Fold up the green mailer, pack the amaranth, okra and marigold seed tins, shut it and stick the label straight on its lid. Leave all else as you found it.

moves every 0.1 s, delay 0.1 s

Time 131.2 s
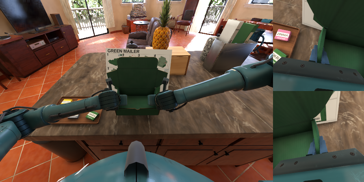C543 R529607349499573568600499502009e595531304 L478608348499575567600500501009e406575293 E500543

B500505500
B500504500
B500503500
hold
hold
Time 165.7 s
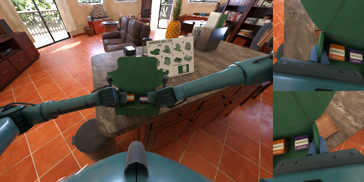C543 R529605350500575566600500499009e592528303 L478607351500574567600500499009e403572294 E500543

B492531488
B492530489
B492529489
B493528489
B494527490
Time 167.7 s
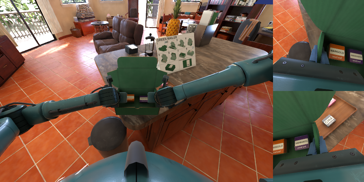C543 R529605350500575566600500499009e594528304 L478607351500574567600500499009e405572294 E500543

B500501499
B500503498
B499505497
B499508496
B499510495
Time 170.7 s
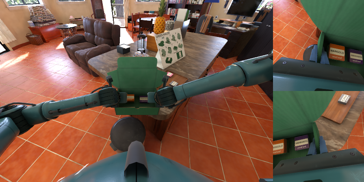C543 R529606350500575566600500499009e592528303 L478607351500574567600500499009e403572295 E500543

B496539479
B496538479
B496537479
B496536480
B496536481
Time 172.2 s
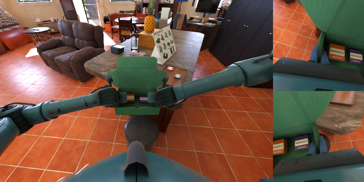C543 R529606350500575566600500499009e593528303 L478607351500574567600500499009e404572295 E500543

B498520490
B498517490
B498515491
B498513493
B499511494
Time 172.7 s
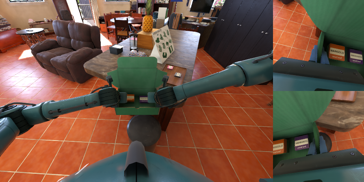C543 R529606350500575566600500499009e593528304 L478607351500574567600500499009e404572294 E500543

B499509495
B499507496
B499504498
hold
B500501499
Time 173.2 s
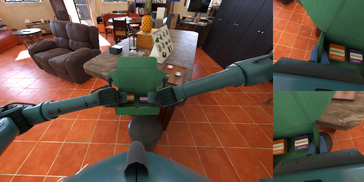C543 R529605350500575566600500499009e594528304 L478607351500574567600500499009e405572294 E500543

B501504496
B502508493
B503512490
B504515488
B505518485
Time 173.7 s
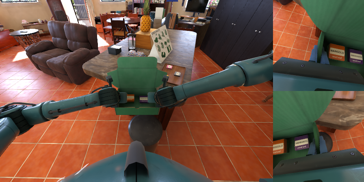C543 R529605350500575566600500499009e593528304 L478607351500574567600500499009e404572295 E500543

B506521482
B507524479
B508527477
B508529475
B509531473
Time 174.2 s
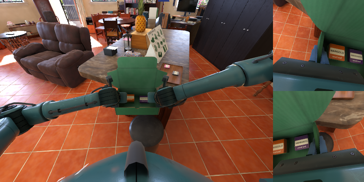C543 R529605350500575566600500499009e593528304 L478607351500574567600500499009e405572294 E500543

B510533471
B510535470
B510535469
B510536468
B511537468
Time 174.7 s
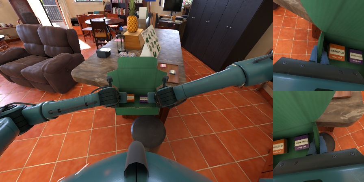C543 R529605350500575566600500499009e593528303 L478607351500574567600500499009e404572296 E500543

B511538468
B511537468
B511536468
B510536469
B510535470
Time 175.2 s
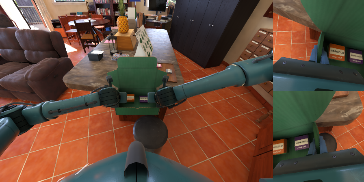C543 R529605350500575566600500499009e592528303 L478607351500574567600500499009e404572296 E500543

B510534471
B509532472
B508529474
B508526477
B507524479
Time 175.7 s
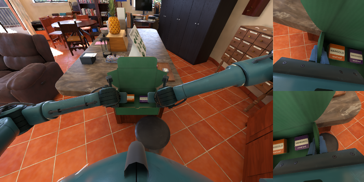C543 R529606350500575566600500499009e594528304 L479607351500574567600500499009e405572294 E500543

B506522481
B505519484
B504515487
B503512490
B502509493
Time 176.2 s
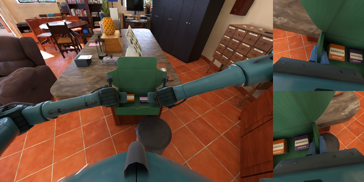C543 R529605350500575566600500499009e593528304 L479607351500574567600500499009e405572295 E500543

B501505496
B501502498
B502503498
B503506496
B505511493
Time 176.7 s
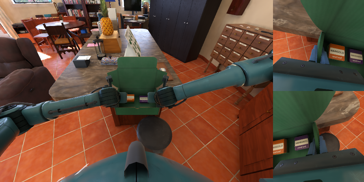C543 R529606350500575566600500499009e593528304 L478607351500574567600501499009e404572295 E500543

B508515491
B510519488
B512523486
B514526484
B515529482
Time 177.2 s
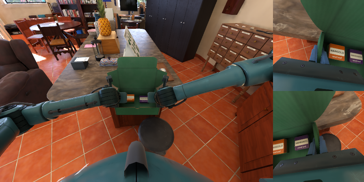C543 R529606350500575566600500499009e593528304 L478607351500574567600500499009e405572294 E500543

B516531481
B518533480
B519534478
B519535477
B519536477
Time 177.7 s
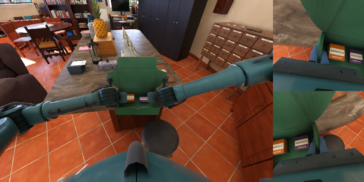C543 R529606350500575566600500499009e592528304 L478607351500574567600500499009e404572296 E500543

B519537478
B519536478
B519535478
B519534478
B518533479
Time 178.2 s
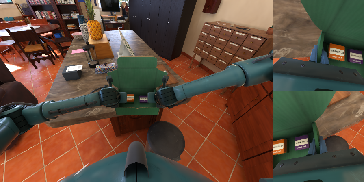C543 R529606350500575566600500499009e592528304 L478607351500574567600500499009e404572296 E500543

B516531481
B514528483
B513525484
B512522486
B510518489
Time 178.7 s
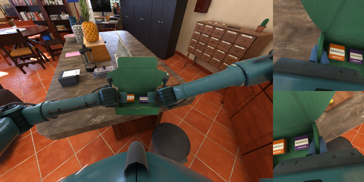C543 R529605350500575566600500499009e593528304 L478607351500574567600500499009e404572295 E500543

B508514491
B505511493
B503507496
hold
hold
